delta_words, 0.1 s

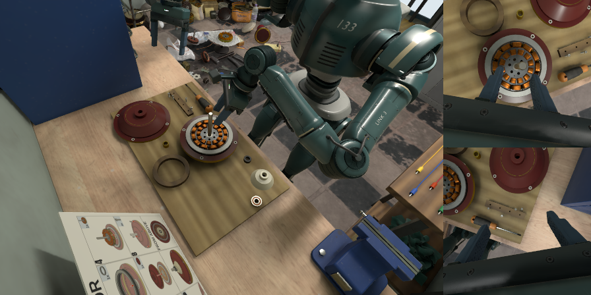R -144 451 711, -14 93 -33, -92 1 39, 93. L 29 510 474, -42 91 -2, -5 0 100, 44. Base. Camera 667, 6 82 57, 100 -8 0

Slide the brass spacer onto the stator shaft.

R right 1 down 9 near 50 tipnear 1 cw 3 close 35 L right 41 up 16 near 22 cw 1 tipright 1 open 1 B500500500
